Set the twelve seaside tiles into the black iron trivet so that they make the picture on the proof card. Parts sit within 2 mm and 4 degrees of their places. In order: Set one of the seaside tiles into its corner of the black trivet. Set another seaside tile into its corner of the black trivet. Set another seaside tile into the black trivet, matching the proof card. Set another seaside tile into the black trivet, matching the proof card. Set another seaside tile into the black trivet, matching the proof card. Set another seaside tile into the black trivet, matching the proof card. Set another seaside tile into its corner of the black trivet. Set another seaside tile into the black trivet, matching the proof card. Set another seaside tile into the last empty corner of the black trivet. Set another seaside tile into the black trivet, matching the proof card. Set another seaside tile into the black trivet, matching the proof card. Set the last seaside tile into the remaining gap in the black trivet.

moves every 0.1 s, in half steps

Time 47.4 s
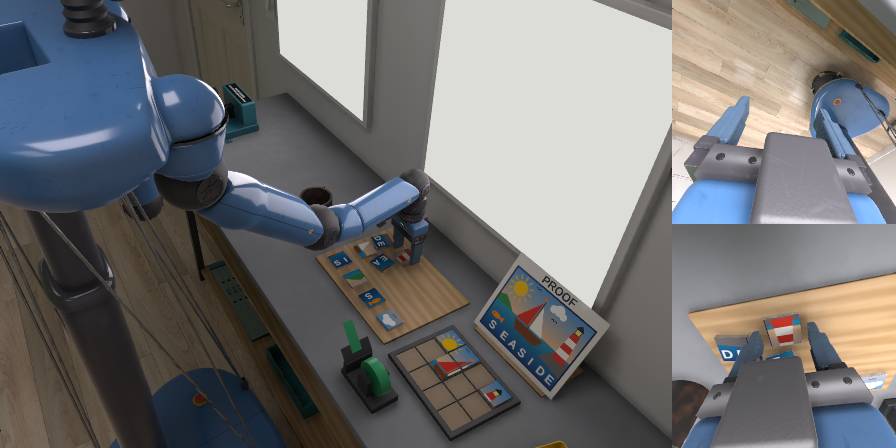C540 R550766537500600500551500414064e493696483 L356776613500600500576501434094e382722537

R500500500
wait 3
R500504500
R501510498
R501512498
R500512500500502500497
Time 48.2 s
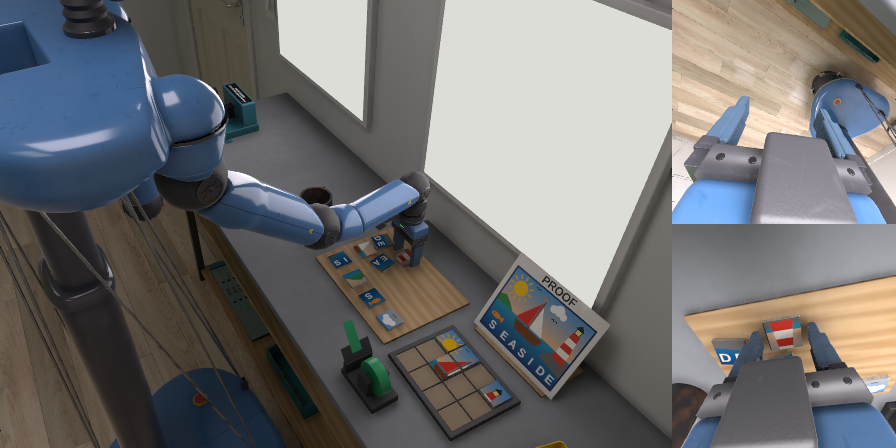C540 R551768537500600500550500414064e493696483 L356776613500600500576500434094e382722537

R498508499
hold
hold
hold
R500500500500500500497
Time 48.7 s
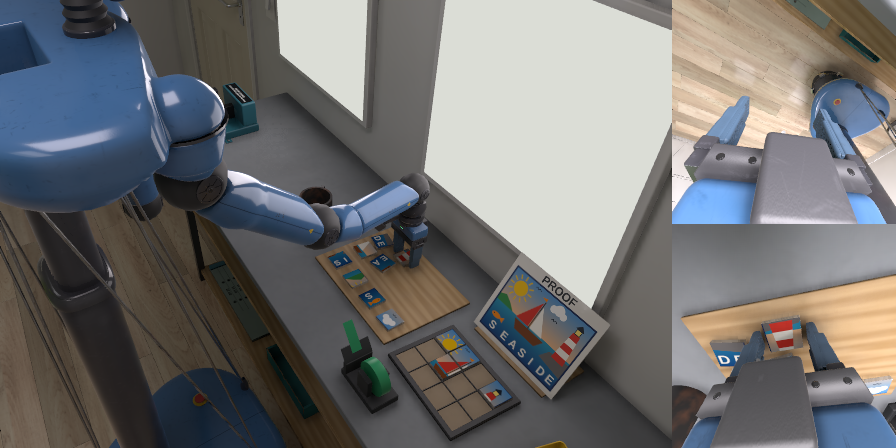C540 R551769537500600500550500413058e493696483 L356776613500600500576500434094e382722537

hold
R500498500500500500497
hold
R500500500500500500497
hold
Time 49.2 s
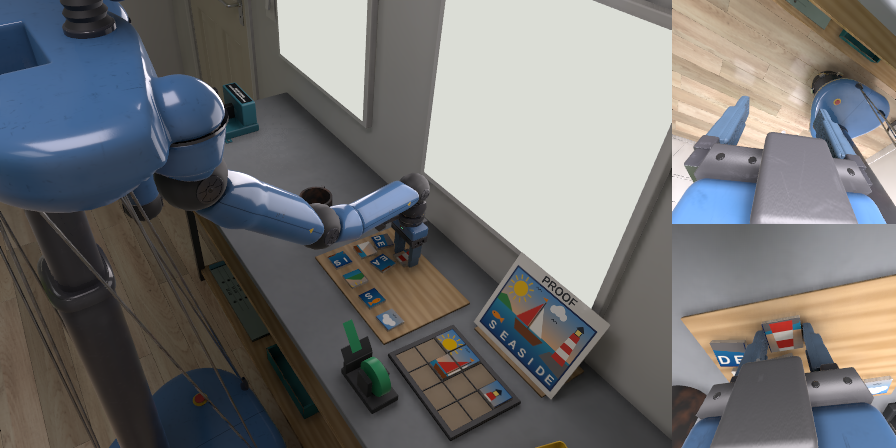C540 R551769537500600500550500413052e493695483 L356776613500600500576500434094e382722537

R500500500500500500497
hold
R500500500500500500497
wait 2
R500498500
R500488500
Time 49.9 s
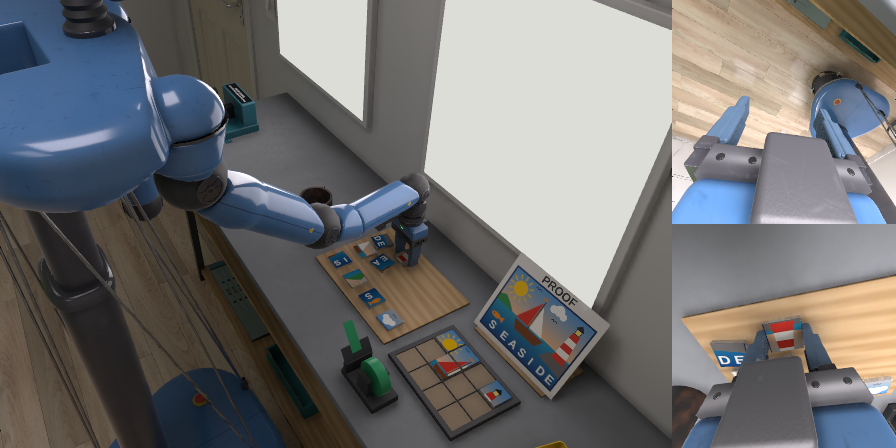C540 R551769537500600500550500413049e493695483 L356776613500600500576500434094e382722537

R498478499
R500474493500506500500
R503472487500514500500
R506474472500528500500
R509482456500540500500
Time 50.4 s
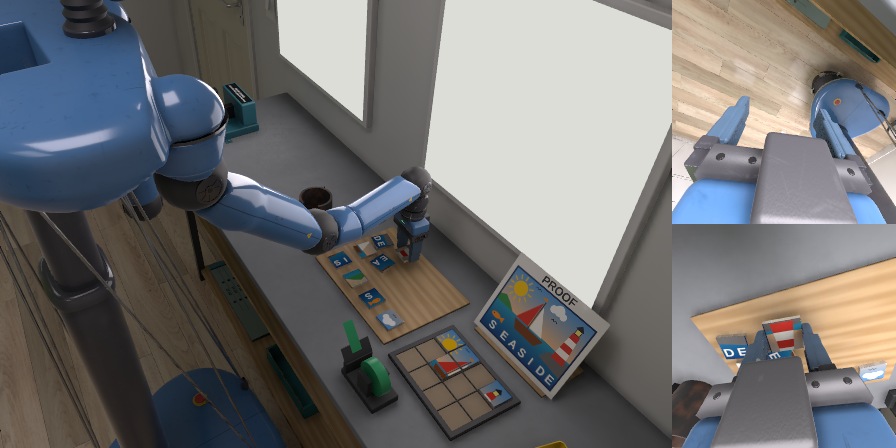C540 R551762534500600500540500408049e492698480 L356776613500600500576500434094e382722537

R511490440500552500500
R515492428500558500500
R518496421500562500500
R518498418500564500500
R518500415500562500500
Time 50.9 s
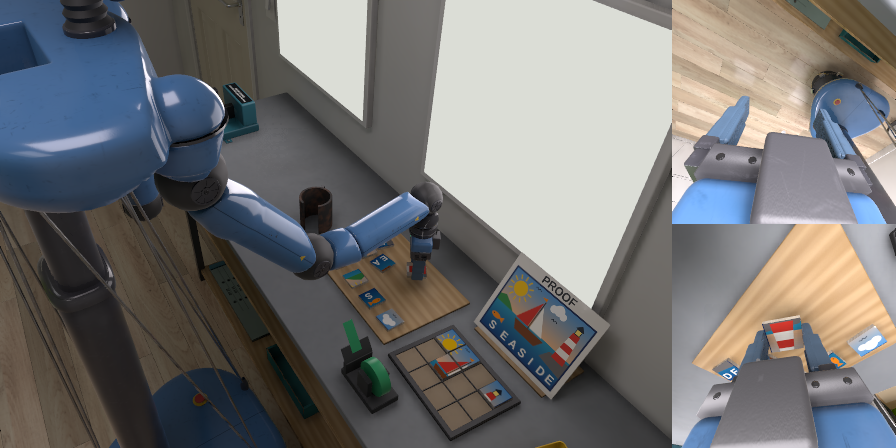C540 R555760514500600500485500401049e489706469 L356776613500600500576500434094e382722537

R519500416500562500500
R519500416499562502500
R519500416500562500500
R518500415500562500500
R519498416498562499500
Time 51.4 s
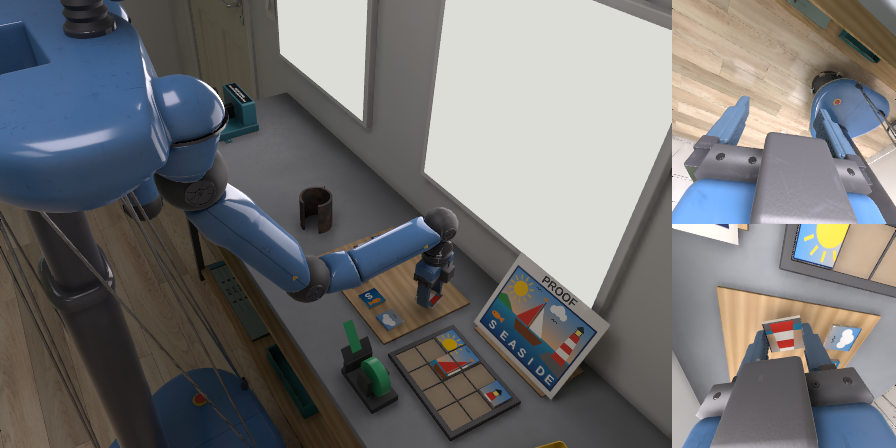C540 R561760491500600501432501426049e488710458 L356776613500600500576500434094e382722537

R518500418497562500500
R519500416500562500500
R519498416500562500500
R519500416500562500500
R519500416500562500500
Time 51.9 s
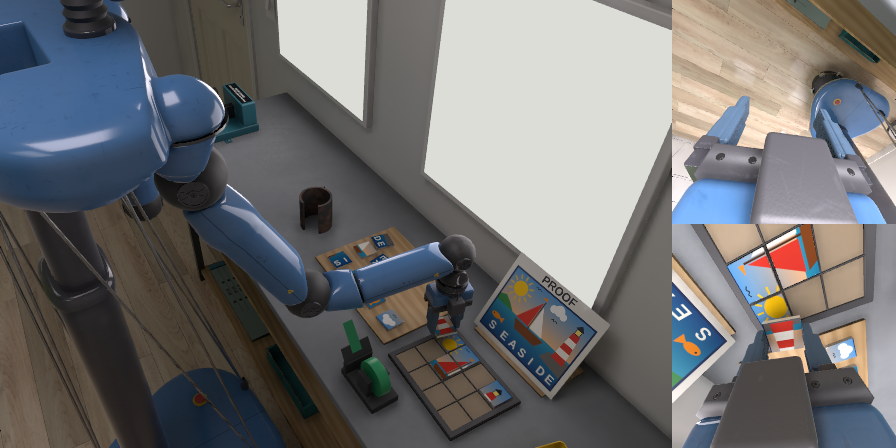C540 R566760468500600500403500477049e489711449 L356776613500600500576500434094e382722537

R521500417500562500500
R521498417497562500500
R521498417497562500500
R522498416500562500500
R521500417500562500500
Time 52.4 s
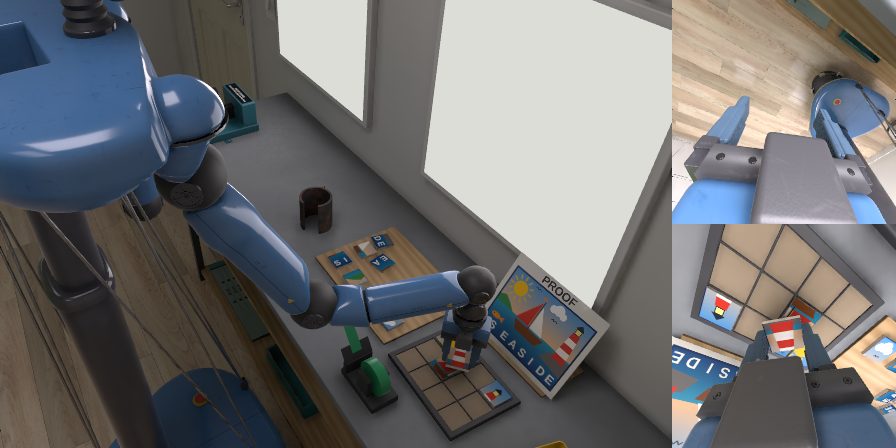C540 R572760445500600500407500536049e492710441 L356776613500600500576500434094e382722537

R521502423498564499500
R519506429498562499500
R515510441500556500500
R513512454500550500500
R510512470498540499500
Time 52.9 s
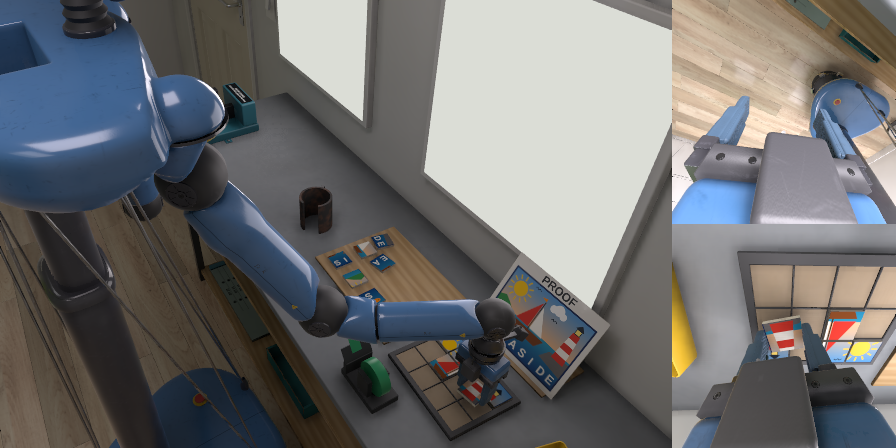C540 R576763427500600500440499580049e497706434 L356776613500600500576500434094e382722537

R505512481498528499500
R503508490500516500500
R501502496500508500500
R501500498
R500500500
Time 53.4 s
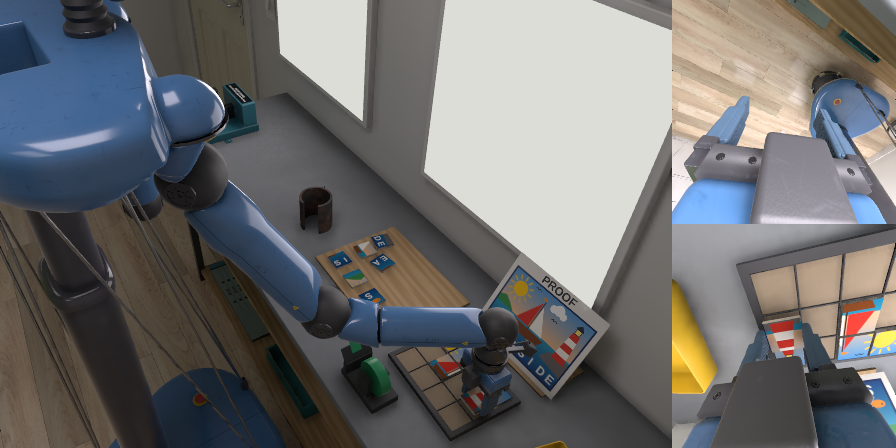C540 R577765424500600500453500588049e498706433 L356776613500600500576501434094e382722537

hold
hold
hold
R498508499
R498514499
R498514499
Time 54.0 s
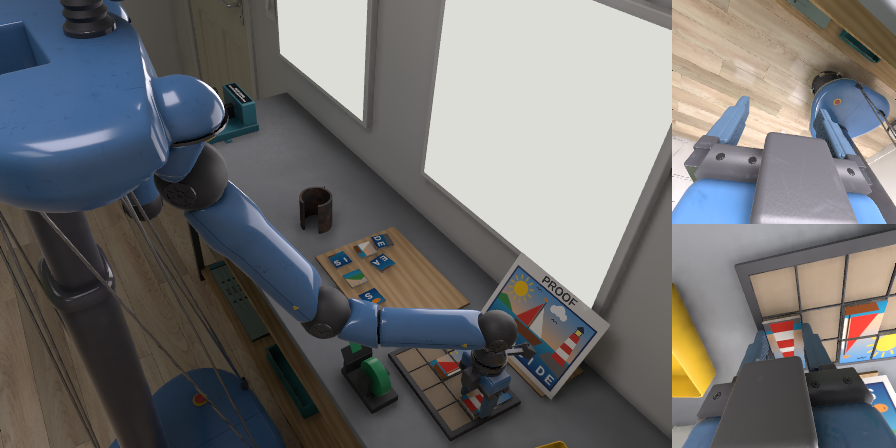C540 R577767424500600500453500588049e498706433 L356776613500600500576501434094e382722537

R500510500500500500508
R500506500
hold
hold
hold
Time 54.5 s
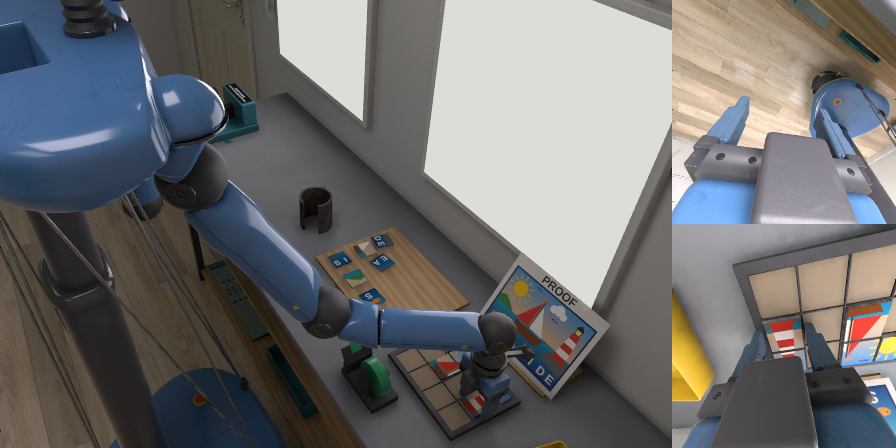C540 R577768424500600500453500588057e498706433 L356776613500600500576501434094e382722537

hold
R499498502500500500507
R495492506500496500500
R493484515500492500500
R488480529500484500500
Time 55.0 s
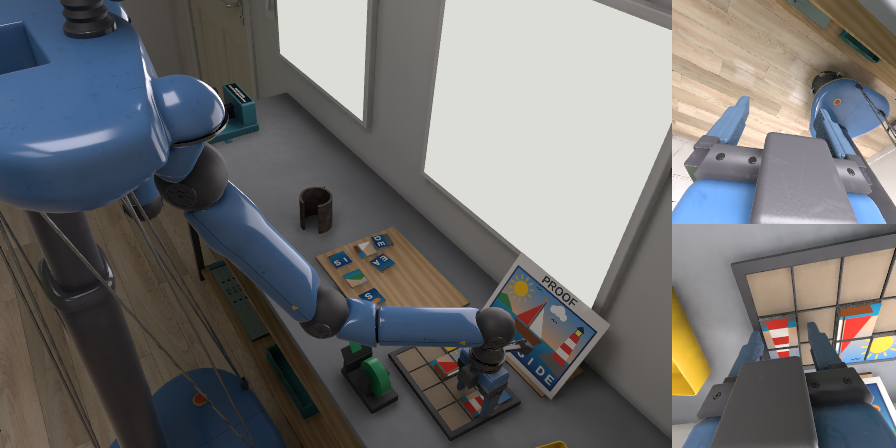C540 R576765426500600500449500586064e497706434 L356776613500600500576501434094e382722537

R481478544500474500500
R476482560500468500500
R471486574500464500500
R468490581500462500500
R465494584500462500500
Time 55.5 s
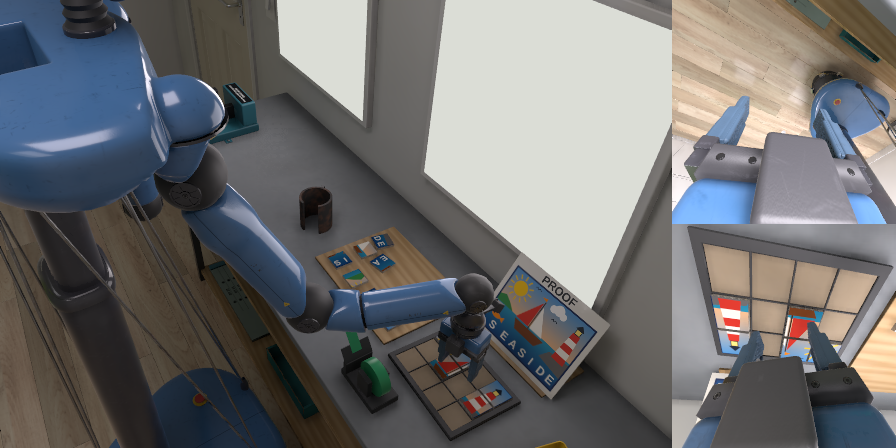C540 R569761445501600499424501565064e490711440 L356776613500600500576501434094e382722537

R466498587502462501500
R466500587502462501500
R465500584502462501500
R467500586500462500500
R466500587500462500500
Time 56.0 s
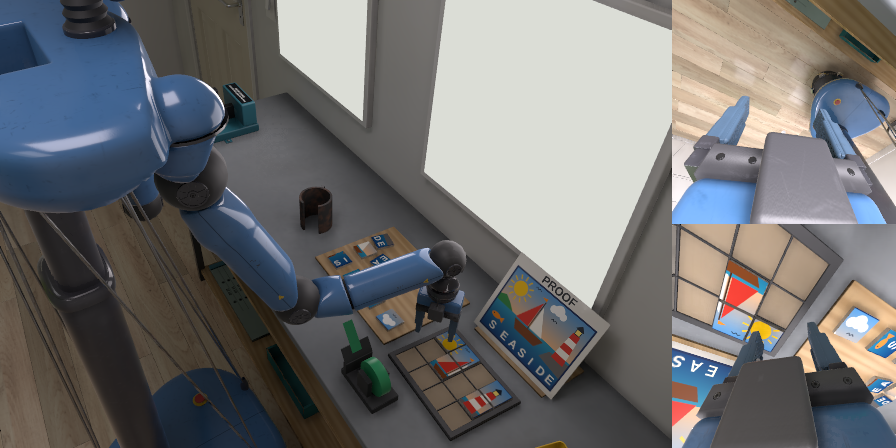C540 R559761469500600499406501533064e483714448 L356776613500600500576501434094e382722537

R466500587502462501500
R467498586502462501500
R467498586500462500500
R466500587500462500500
R466500587502462501500
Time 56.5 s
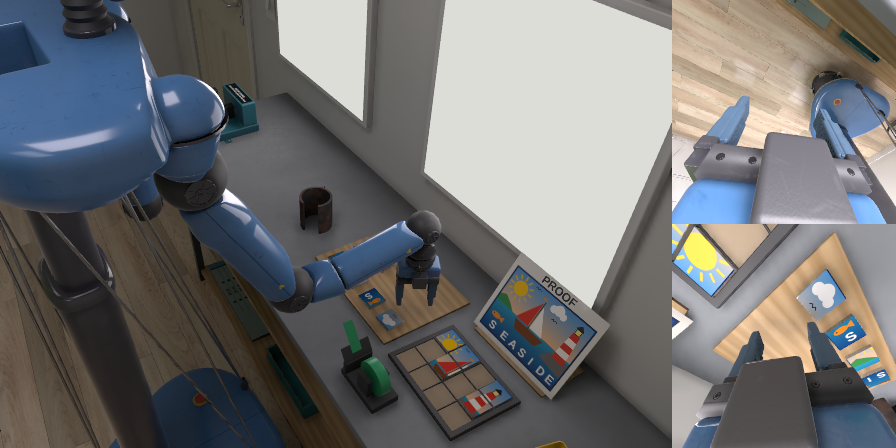C540 R550761493500600499400500497064e480714456 L356776613500600500576501434094e382722537

R465500584502462501500
R465500584500462500500
R466498587500462500500
R467500586502462501500
R468502581502462501500
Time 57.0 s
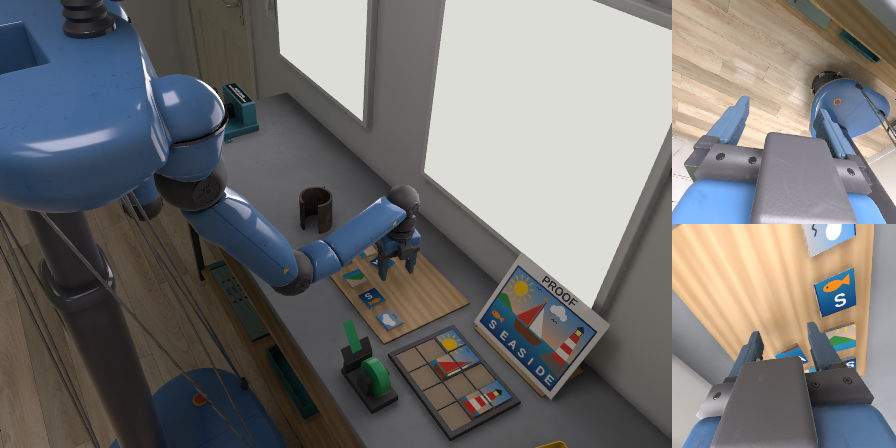C540 R540762516500600499408500461064e479712465 L356776613500600500576501434094e382722537

R469506572500464500500
R475510562501466498500
R481514548503470500500
R487514533502476501500
R493512520500482500500
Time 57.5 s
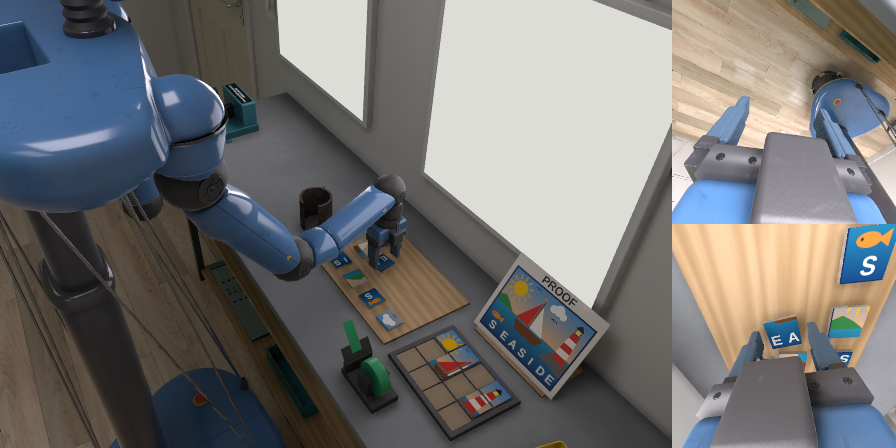C540 R535765530500600500422500437064e479709473 L356776613500600500576500434094e382722537

R497508510500490500500
R499504504500496500500
R499500502
hold
hold
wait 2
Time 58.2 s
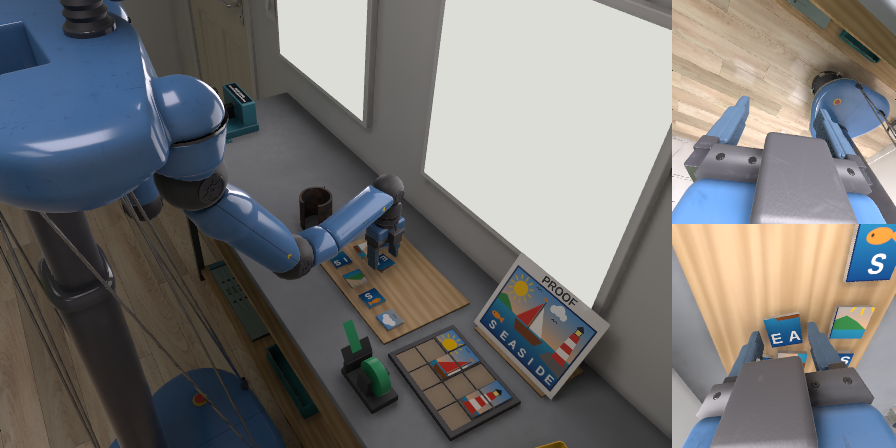C540 R535766531500600500424500434064e479709474 L356776613500600500576500434094e382722537

R500506500
R498510499
R498512499
R500512500
hold
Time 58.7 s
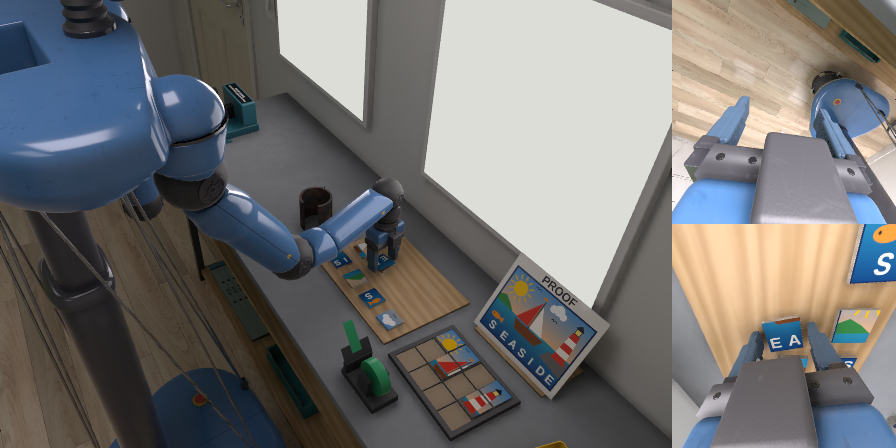C540 R534769531500600500424500435064e479709474 L356776613500600500576500434094e382722537

hold
R500500500500500500497
hold
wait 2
R500500500500500500497
hold
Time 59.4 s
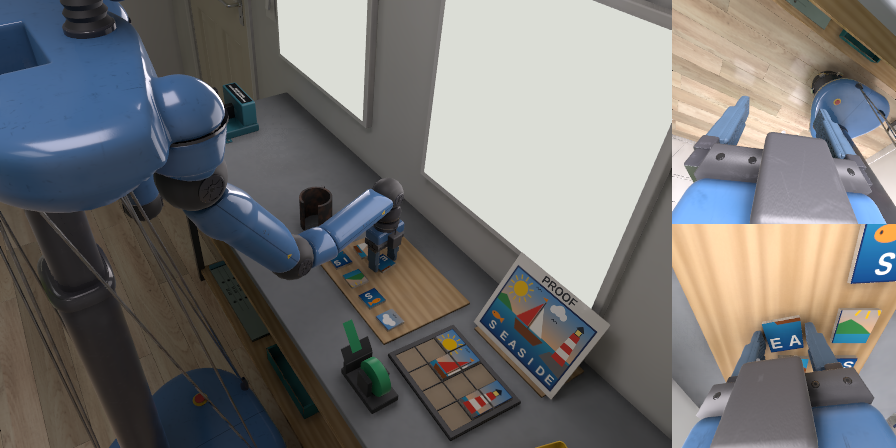C540 R534769531500600499424500435058e479709474 L356776613500600500576500434094e382722537

R500498500500500500497
hold
R498500499502500501497
R498500499
R500500500500500500497
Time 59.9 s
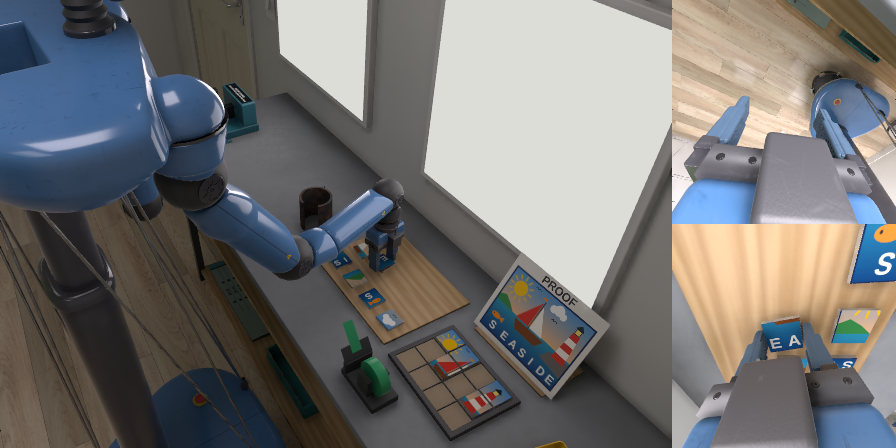C540 R534769531500600500424500435052e479709474 L356776613500600500576500434094e382722537

hold
R500500500500500500497
hold
R500498500
R500488500
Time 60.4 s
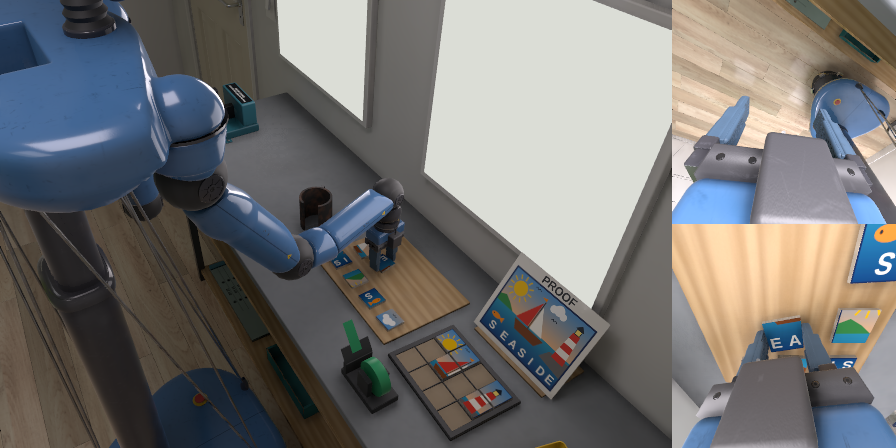C540 R534768531500600500424500435049e479709474 L356776613500600500576500434094e382722537

R501478498500498500497
R502474491500496500500
R503472482500492500500
R506476466500484500500
R509482449500476500500
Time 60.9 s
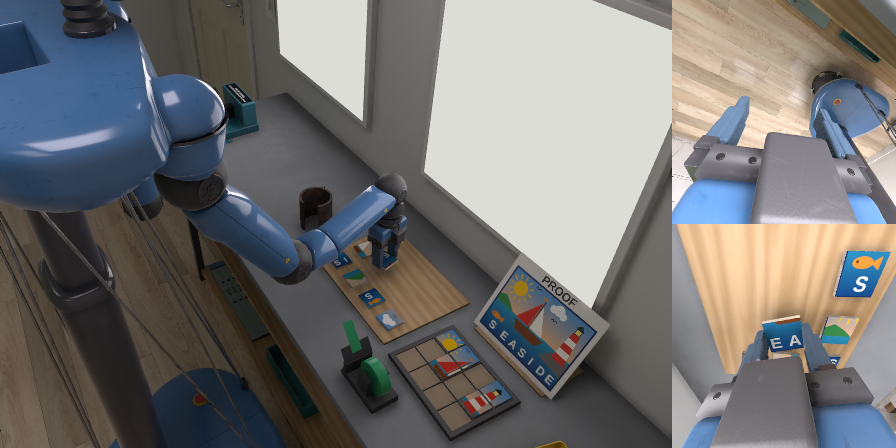C540 R535762526500600500431500428049e479710471 L356776613500600500576500434094e382722537

R513488431500468500500
R518492418500464500500
R519496406500462500500
R520500402498462499500
R519500401498462499500
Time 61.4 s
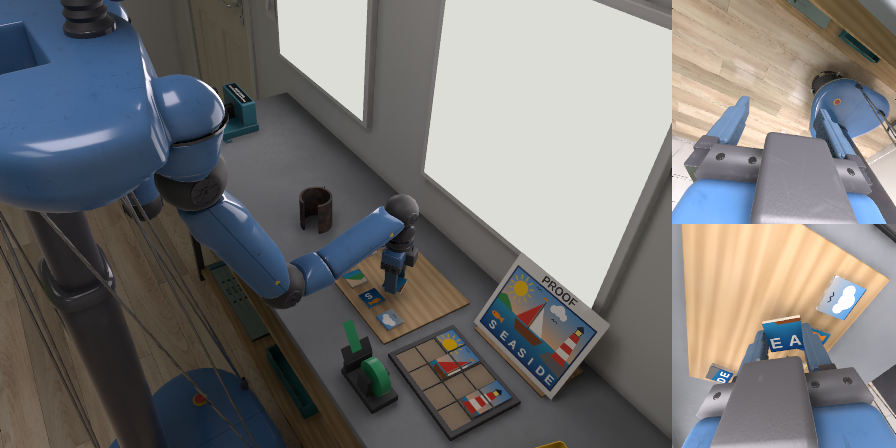C540 R540760502500600500460500408049e475715459 L356776613500600500576500434094e382722537

R520500402500462500500
R520500402499462502500
R520500402497462500500
R520500402498462499500
R520500402500462500500
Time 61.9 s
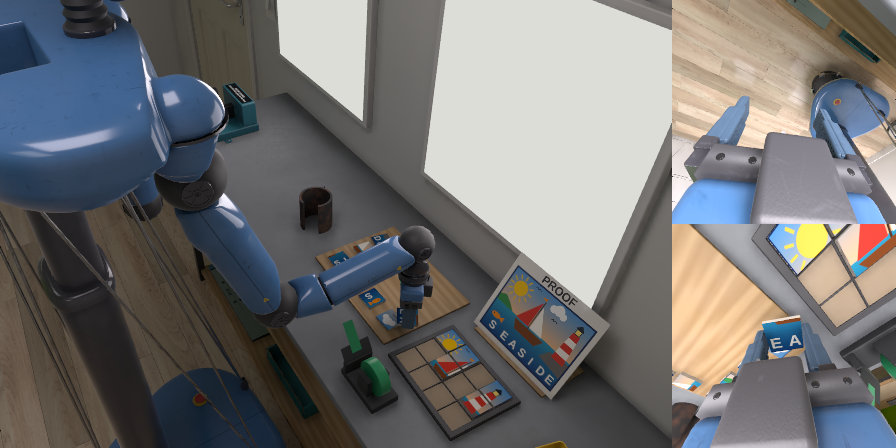C540 R546760475500600501495501400049e472718449 L356776613500600500576500434094e382722537

R519500401500462500500
R520500402498462499500
R518502408498462499500
R518506415498462499500
R514510430497464500500
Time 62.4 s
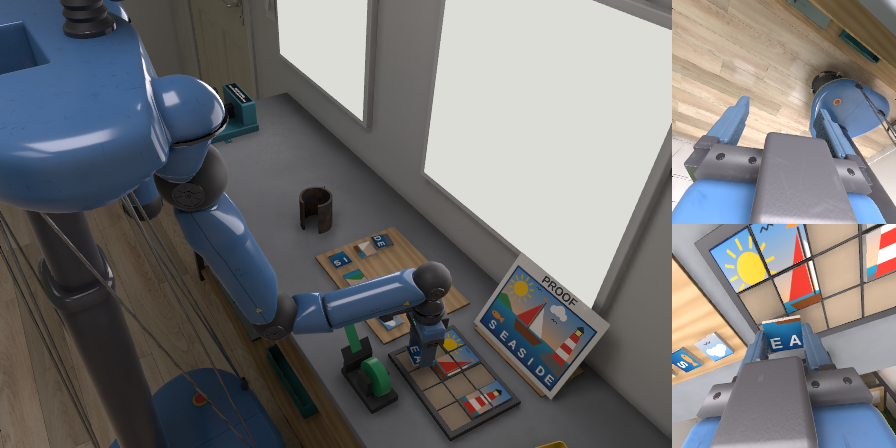C540 R551762449500600501530501405049e473718442 L356776613500600500576500434094e382722537

R512512446497468500500
R508512463500476500500
R506512476500484500500
R503508487498490499500
hold
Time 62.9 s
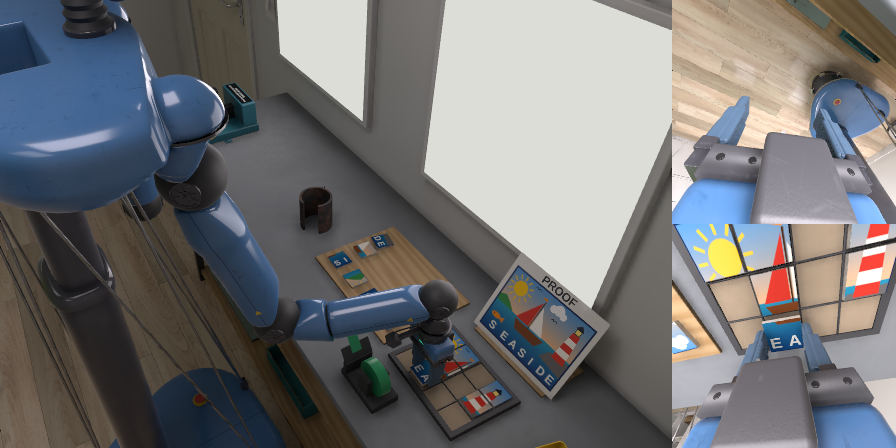C540 R553765442500600500547500412049e474718440 L356776613500600500576501434094e382722537

R500500500500498500500
R500500500
hold
hold
hold
R500508500
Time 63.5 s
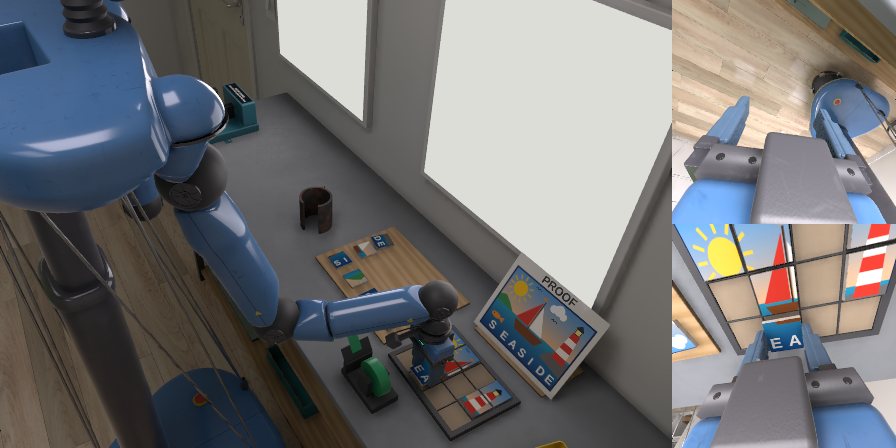C540 R553765442500600500547500412049e474718440 L356776613500600500576501434094e382722537

R500516500
R500516500
R500512500500500500508
hold
hold
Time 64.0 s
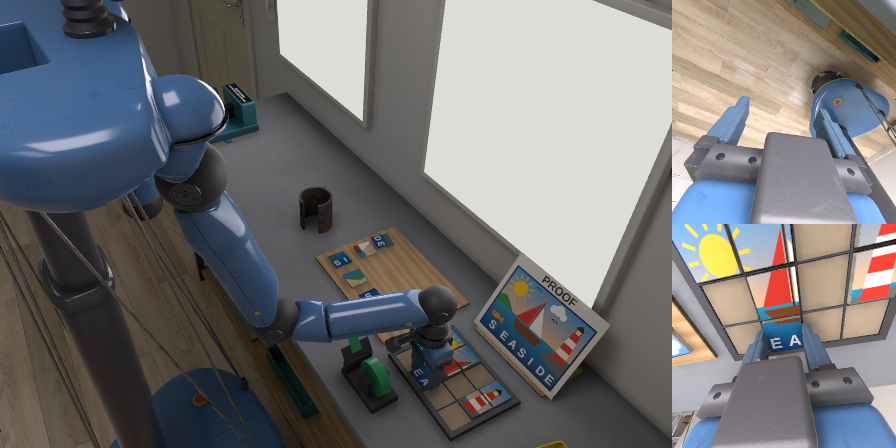C540 R553768442500600500547500412050e473718440 L356776613500600500576501434094e382722537

hold
hold
hold
R500498500500500500507
R497490508
R492482517
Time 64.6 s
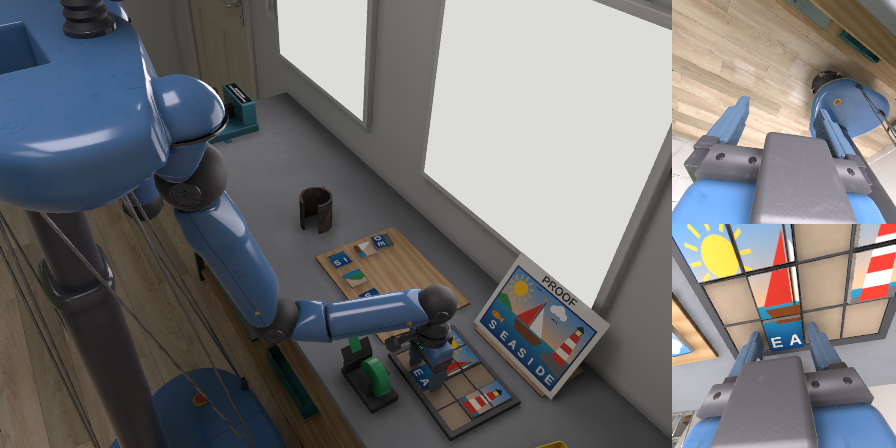C540 R552767442500600500547500412064e473718440 L356776613500600500576501434094e382722537

R484480533500498500500
R477480550
R466482570500496500500
R461484583500496500500
R458488594500496500500
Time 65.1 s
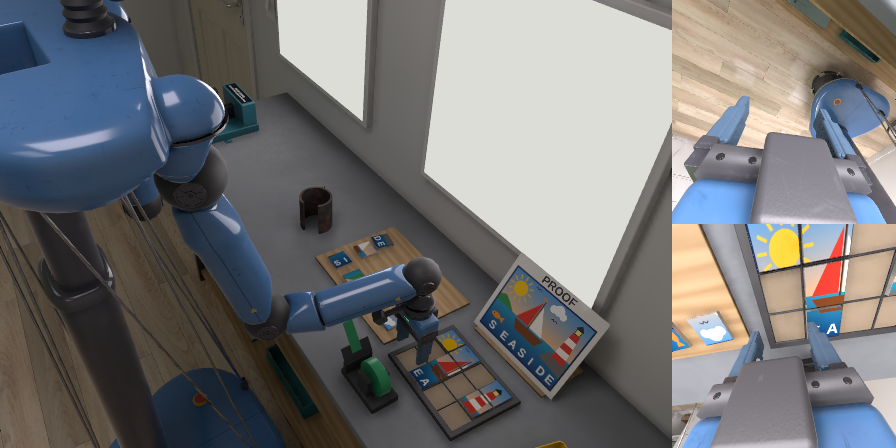C540 R545762458500600500549500413064e468720443 L356776613500600500576501434094e382722537

R456494600
R453498600502496501500
R454500599502496501500
R456504593502496501500
R461508586
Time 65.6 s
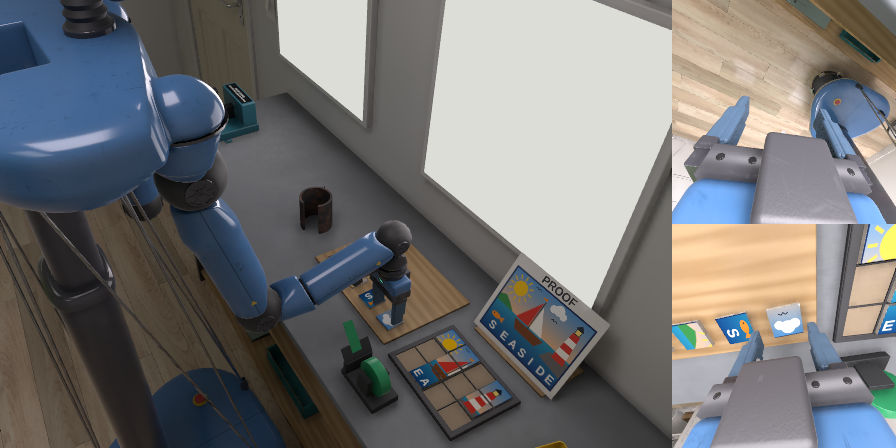C540 R533762485500600500552499415064e464720448 L356776613500600500576501434094e382722537

R467512573502498501500
R473514558502496501500
R482514539
R489512524
R496508512
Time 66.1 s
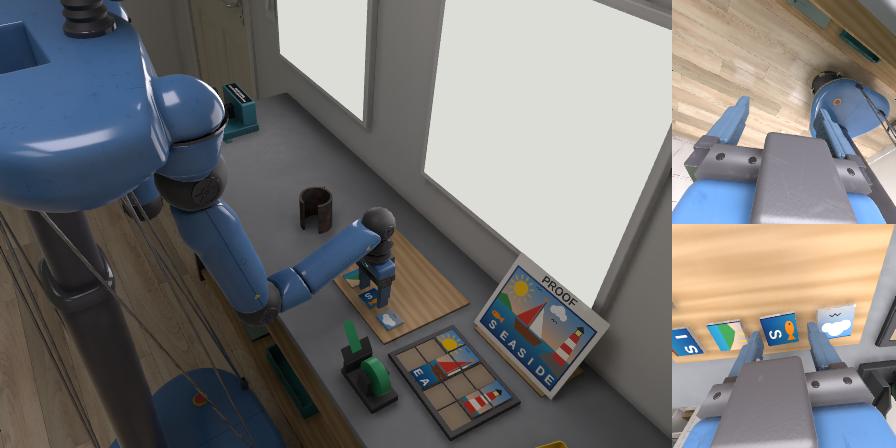C540 R526765499500600500554500416064e463720452 L356776613500600500576500434094e382722537

R499504504
hold
hold
R500500500
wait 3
R500504500
R497510500
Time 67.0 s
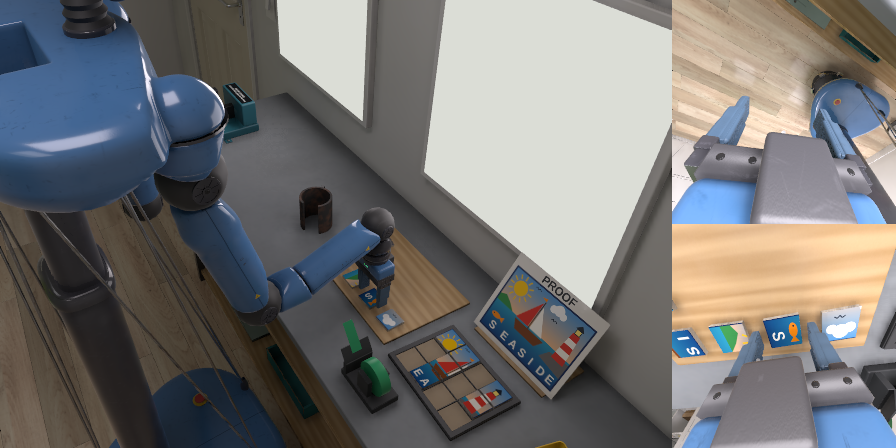C540 R526766499500600500554500416064e463720452 L356776613500600500576500434094e382722537

R497512500
R500512500500498500497
hold
hold
R500500500
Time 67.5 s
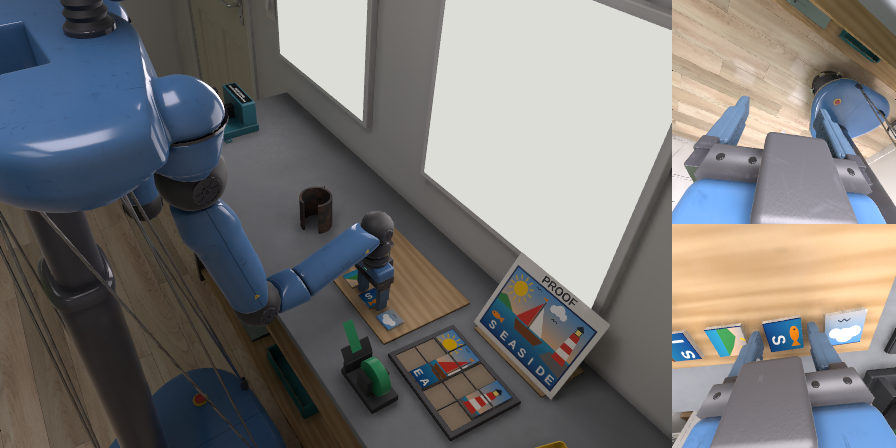C540 R526769499500600500555500416062e463720452 L356776613500600500576501434094e382722537

R500500500500500500497
R500500500500500500497
R500500500500500500497
R500500500500500500497
R500498500500500500497
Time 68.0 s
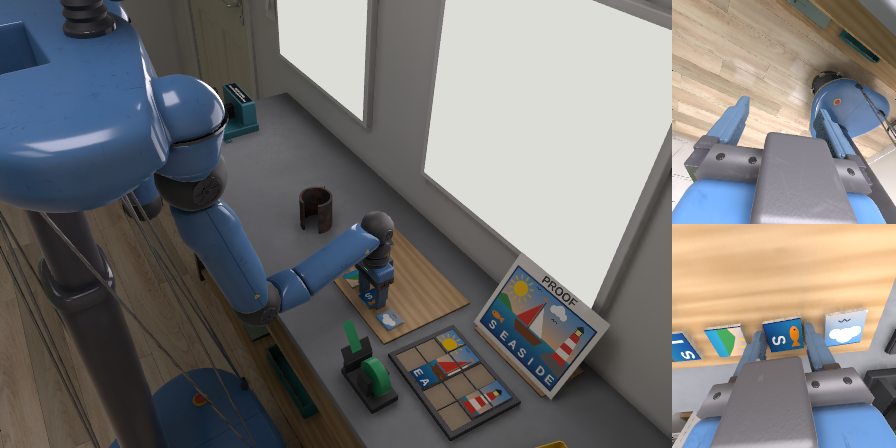C540 R526769499500600500555500416055e463720452 L356776613500600500576500434094e382722537

R498498499500500500497
R498500499500500500497
R500500500500500500497
R500500500500500500497
hold
R500498500500500500497
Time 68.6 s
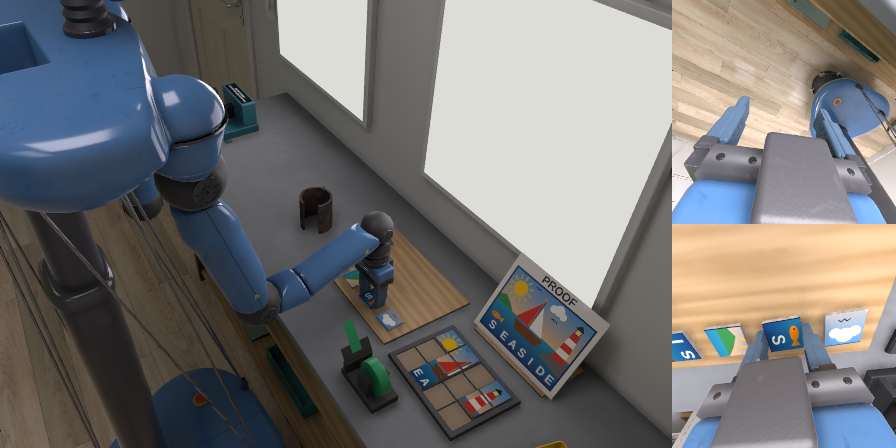C540 R526769499500600500555500416050e463720452 L356776613500600500576500434094e382722537

R500490500
R501478498
R504472495500494500500
R509472489500486500500
R518476476500474500500
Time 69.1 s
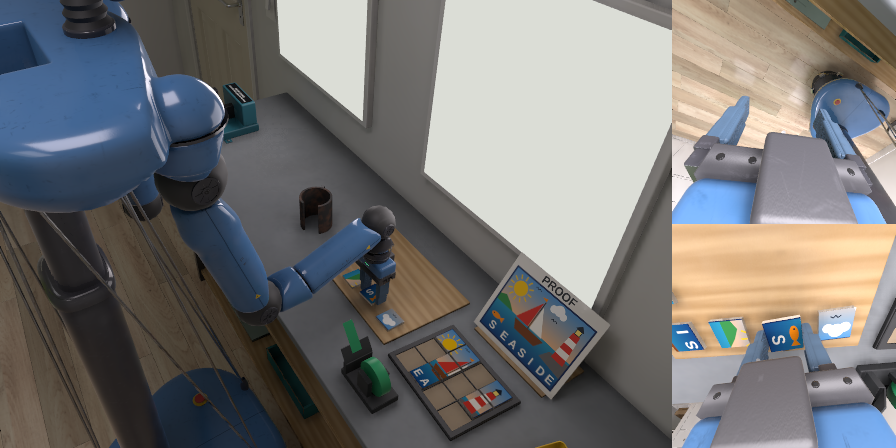C540 R527763498500600500559500419049e464720452 L356776613500600500576500434094e382722537

R525482464500460500500
R532488449500448500500
R536492434498442499500
R537496425498438499500
R535498421500438500500
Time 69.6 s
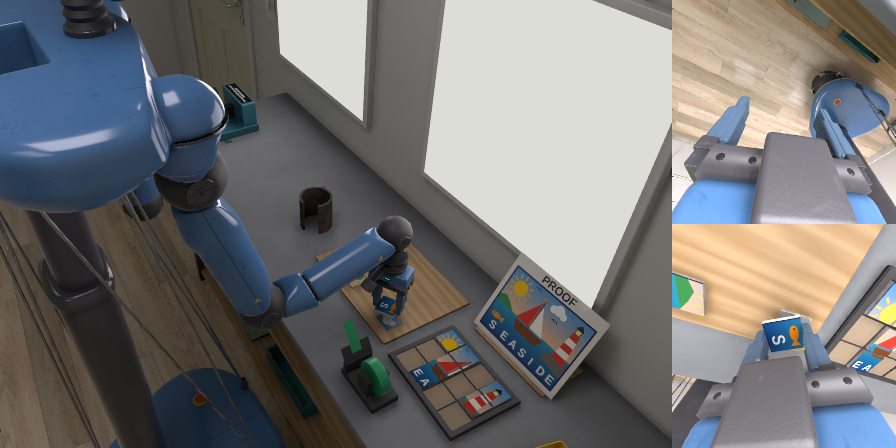C540 R536760483500600500590500456049e466720449 L356776613500600500576500434094e382722537

R534498420500438500500
R534500420498436499500
R531504423498436499500
R525506428500438500500
R518510441500444500500
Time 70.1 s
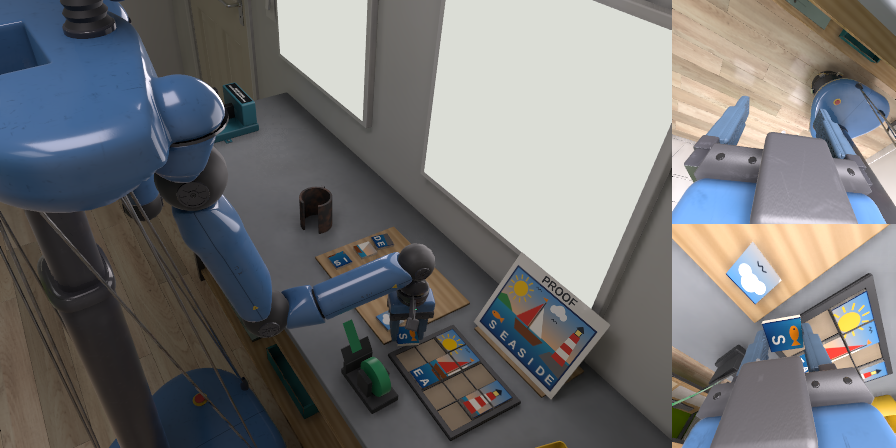C540 R544761462500600501599500514049e468720444 L356776613500600500576500434094e382722537

R511514453498450499500
R507514468498460499500
R503512480500470500500
R501508488500482500500
R501504496498492499500
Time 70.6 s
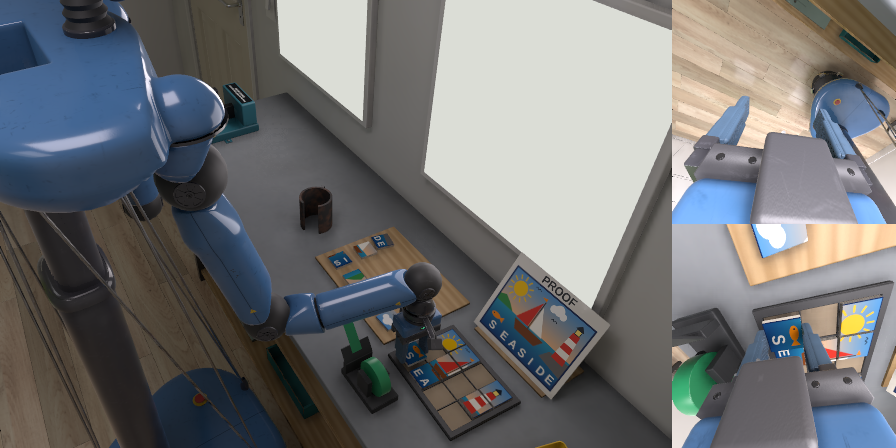C540 R546765454500600500589500546049e469720442 L356776613500600500576500434094e382722537

hold
hold
hold
hold
hold
R498508499
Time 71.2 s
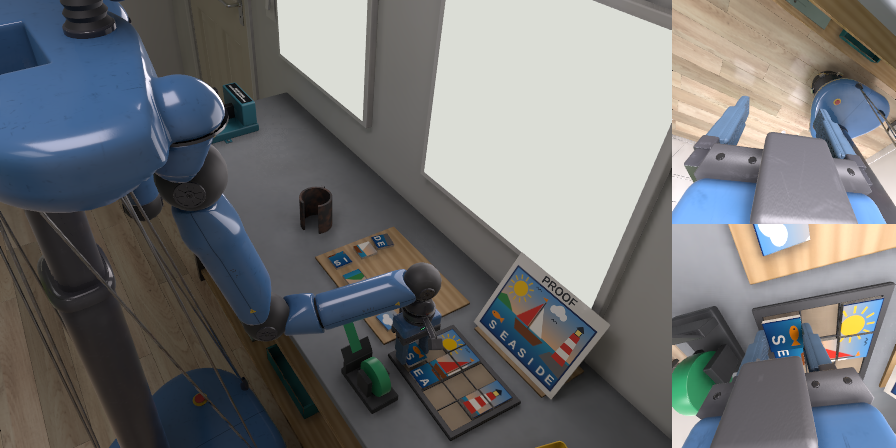C540 R546765454500600500588500547049e468720442 L356776613500600500576501434094e382722537

R498516499
R500514500
R500510500500500500508
hold
hold
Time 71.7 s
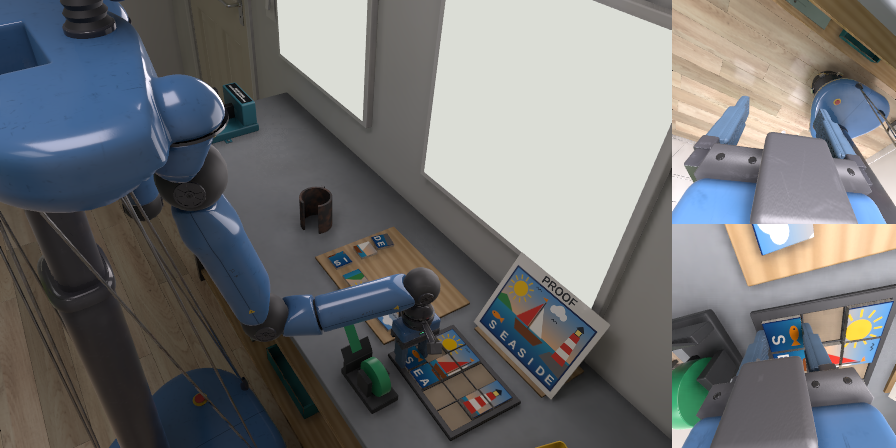C540 R546768453500600500588500547049e468720442 L356776613500600500576501434094e382722537

hold
hold
hold
R502498501500500500507
R497492513500498500500
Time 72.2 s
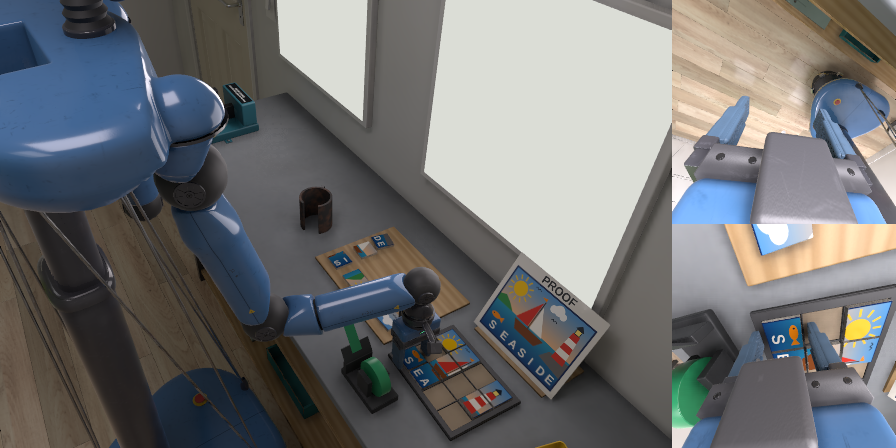C540 R546768454500600500588500547064e468720442 L356776613500600500576501434094e382722537

R492484530
R482480559500496500500
R472480585502494501500
R468488594502492501500
R467500588500492500500
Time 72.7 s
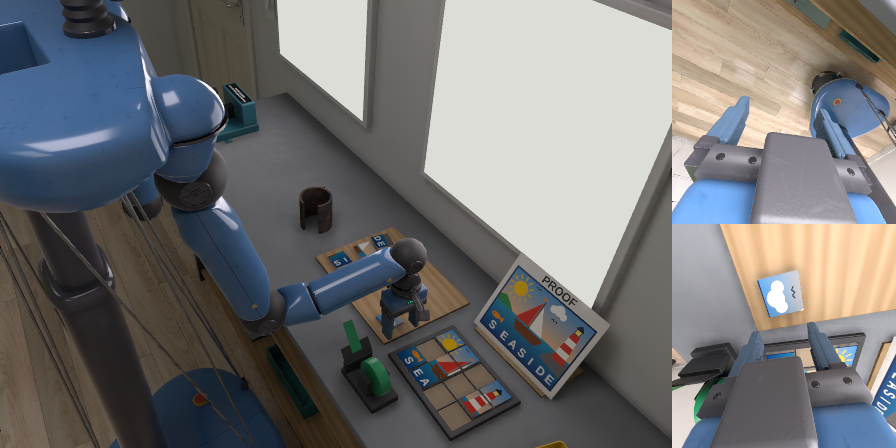C540 R540764473500600500586500552064e467720446 L356776613500600500576501434094e382722537

R472508566500494500500
R480512543502496501500
R489510521502496501500
R495504509
hold
